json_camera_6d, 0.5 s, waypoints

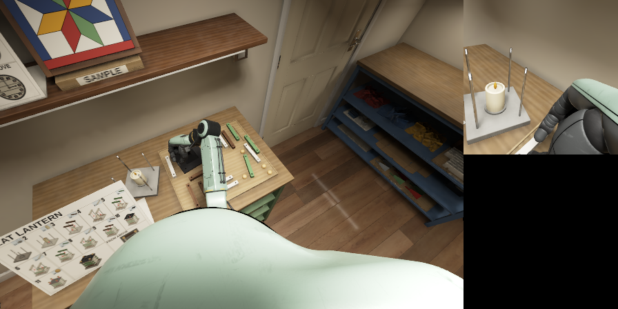R -250 28 885, -25 77 59, -79 -52 33, 6, tips 20 38 148, 21 73 149, 8 53 88, -13 48 78. Base. Camera 899, 0 -55 -83
{"arm": {"position": [-0.250, 0.028, 0.885], "rotation": [-0.562, 0.380, -0.735, -0.788, -0.518, 0.334], "gripper": 0.006, "thumb": [0.020, 0.038, 0.148], "index": [0.021, 0.073, 0.149], "middle": [0.008, 0.053, 0.088], "ring": [-0.013, 0.048, 0.078]}, "base": [0.000, 0.000, 0.000]}

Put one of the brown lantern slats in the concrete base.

{"arm": {"position": [-0.116, 0.043, 0.957], "rotation": [-0.646, 0.004, -0.763, -0.548, -0.698, 0.461], "gripper": 0.012, "thumb": [0.019, 0.034, 0.149], "index": [0.021, 0.078, 0.150], "middle": [0.008, 0.053, 0.090], "ring": [-0.013, 0.049, 0.080]}, "base": [0.000, 0.000, 0.000]}
